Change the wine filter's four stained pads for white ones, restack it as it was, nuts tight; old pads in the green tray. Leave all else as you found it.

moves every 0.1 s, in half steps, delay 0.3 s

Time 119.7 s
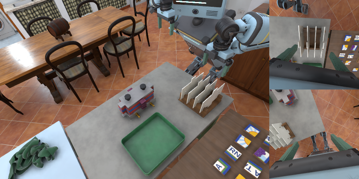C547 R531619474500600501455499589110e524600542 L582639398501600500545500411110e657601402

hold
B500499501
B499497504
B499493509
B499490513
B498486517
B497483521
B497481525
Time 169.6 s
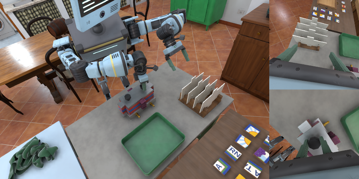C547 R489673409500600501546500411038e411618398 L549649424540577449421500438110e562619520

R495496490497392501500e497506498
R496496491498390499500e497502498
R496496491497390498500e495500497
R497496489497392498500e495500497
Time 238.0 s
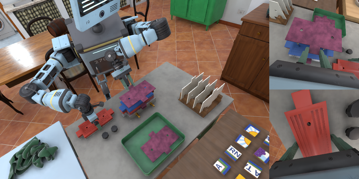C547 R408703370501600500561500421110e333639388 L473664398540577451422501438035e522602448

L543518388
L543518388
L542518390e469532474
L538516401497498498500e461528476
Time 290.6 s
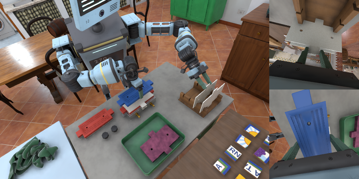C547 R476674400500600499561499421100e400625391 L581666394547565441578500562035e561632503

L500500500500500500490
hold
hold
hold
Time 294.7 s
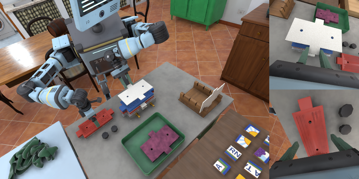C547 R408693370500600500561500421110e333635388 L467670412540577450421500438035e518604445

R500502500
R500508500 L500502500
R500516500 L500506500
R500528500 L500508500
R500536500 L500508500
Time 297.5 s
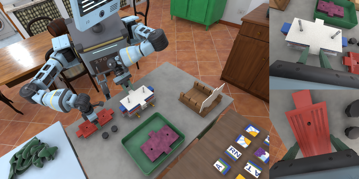C547 R408702370500600500561500421100e333639388 L467684412540576450422500438035e516613442

hold
R500498500 L499498502
R500486500 L496490507
R500470500 L492478514
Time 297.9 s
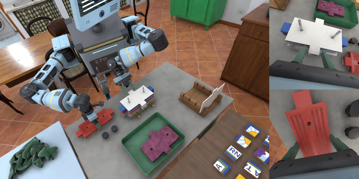C547 R408702370500600500561500421100e333639388 L467684412540577450422501438052e517613442

R500442500 L489464521496496502500
R500420500e499462497 L494456525494490506500e495460509
R500406500e499454497 L520464513489478514500e515452521
R501404503e504458498 L550476498481468523500e551478536
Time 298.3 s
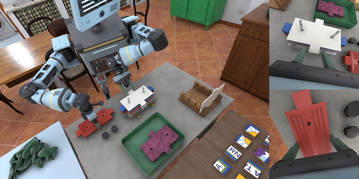C547 R408698370500600500561500421100e333636388 L466681414540577450422500438052e516611442

R511404505e512460496 L579482486473454533500e583504551
R524412510e524462491 L598484478467444538500e603518566
R558440524e553468483 L606482476465438542500e604524579
R591470540 L609480476464438543500e596530588
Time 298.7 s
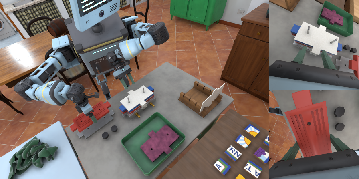C547 R408677370500600500561500421100e334627387 L473674416539576448436482425052e526606450

R608490546 L609480476462438542500e584532589
R610496547 L609480476461438544500
R610498547 L607480475463438545500
R610496547 L609478476463440545500
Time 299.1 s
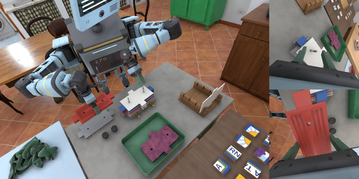C547 R423666376500600500561500421100e350622383 L496669411540574446486446417052e546612469

R610496547e609490506 L609480476461440544500
R610496547e608486515 L608480477461440544500
R608496546e608494522 L606480476462442547500
R602496544501498498500e598498528 L607480475462442547500
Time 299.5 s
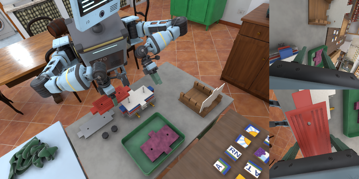C547 R447666387500600500561500421100e374621383 L520665407542571444543430443052e557620488

R583504537e579496528 L609480476460442546500
R563510527 L608478477459444547500
R534520514 L608480477459444547500
R511526505 L606480476460444546500
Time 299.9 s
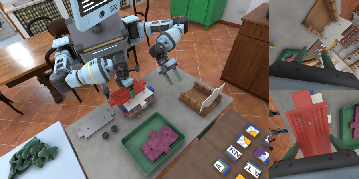C547 R470666398500600500562500421100e395619389 L545661402544569442581442493052e561624500

R501516498 L591484479466452540500
L575488481471460532500
L565498479478470524500
L552510473485480517500e497502482
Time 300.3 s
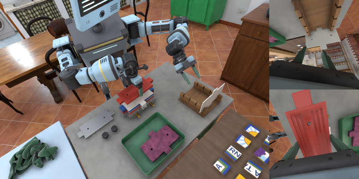C547 R477670400500600500562500421100e400622391 L568657398546566440588478543052e562627505

L535518474492488509500
L519518481
L508512491
hold
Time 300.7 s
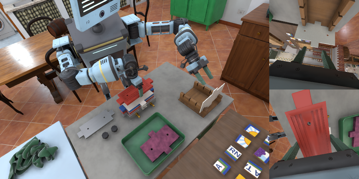C547 R477670400500600500562500421100e400622391 L582658393548565440578499562052e561628501

hold
hold
R498504499498502499500 L503506495
R500508500 L508514486
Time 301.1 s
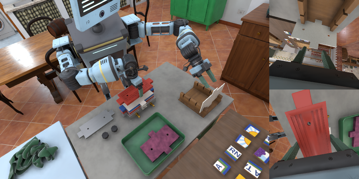C547 R476670400500600500562500421100e400622391 L583659391548565440578500563052e561629500

R500508500497500501500 L514524478
R500506500 L519528474
R500508500500500500500 L516524477
R500510500 L509516485
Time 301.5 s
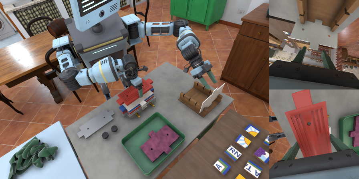C547 R476672400500600499561499421100e400622391 L585662388548565440578500563052e561630498

R500506500 L506508494
hold
L500500500
L500500500500502500477
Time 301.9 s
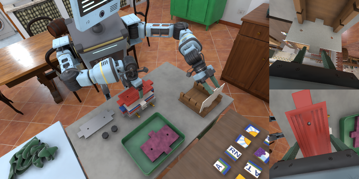C547 R476674400500600499561499421100e400623390 L588666385548565440578500563052e560632494

hold
L500500500500500500500
hold
hold
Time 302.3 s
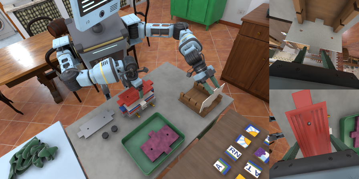C547 R476674400500600499561499421100e400623390 L588666385547565440579500562036e560632495

hold
R500512500 L500486500500500500490
R500526500 L500470500
R498536499 L499452502
R498540499 L495444509
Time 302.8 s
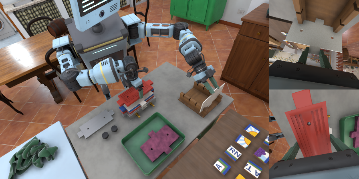C547 R476675400500600499561499421100e400624390 L588666385547565440578500562035e560631494

R500532500 L479456527e506478525
R499518502 L462472550
R500506500 L449482567
R500504500500500500510 L440488574503502499500
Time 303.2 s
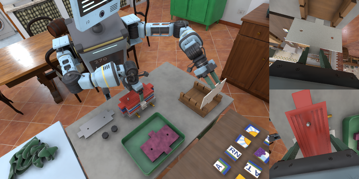C547 R476683400500600499561499421100e399629390 L586655387547565440578500562035e560627497

L437492564507510493500
L435492549514518485500
R500500500 L426492532523530474500
R500496500 L416490518531542465500e499482490
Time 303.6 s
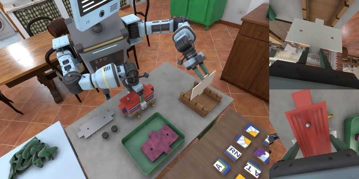C547 R476684400500600499561499421110e399629390 L573652402547565440580497559035e562627509

R500488500 L408490512535550458500e498476477
R498474499 L403490508538556453500
R494454499 L400492509542558451500
R485442493e484462495 L400492509541558453500
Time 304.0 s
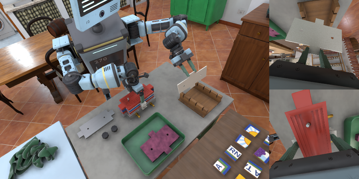C547 R476683400500600499561499421110e399629390 L555650406545566440589466530035e562623508

R455458482 L400494509541560453500
R424482467 L400500509541560453500
R406502458 L400506506539560451500e474462432
R398510456 L399512508538560453500e465458427
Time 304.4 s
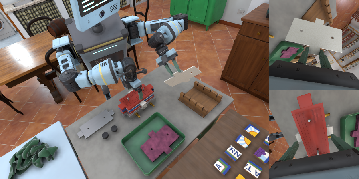C547 R472673398500600499561499421110e395623388 L533648408543569442572435475035e560618497

R400516457 L402516510538560453500
R400520457 L402520510538562453500
R399530459e399514496 L400526509537562455500
R401532458 L400530509539562456500
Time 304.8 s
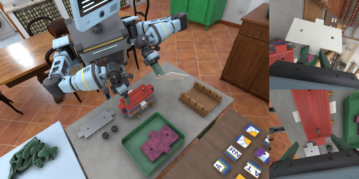C547 R450675388501600499561499421110e373625382 L511650409542571444525432431035e553610481

R403536459502500501500 L402534510539562456500
R406540458 L403536508536562457500e421474423
R411540461 L408534509535560458500e414474430
R418540466 L412532509533558462500
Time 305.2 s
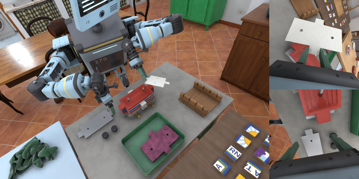C547 R429682379500600500561499421110e351629383 L489657411541574447467458416035e539604463

R435538472 L429532508528546470500
R456536480 L450532505521532478500
R479532489 L475532503510518487500
R492528497 L492530502
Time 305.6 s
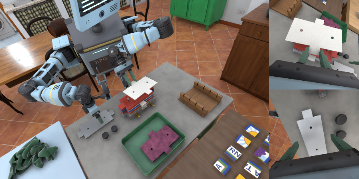C547 R411691371500600500561500421110e335633387 L471664412540576449427493432035e522601449

R500514500 L499518502500502500500
hold
hold
R500500500
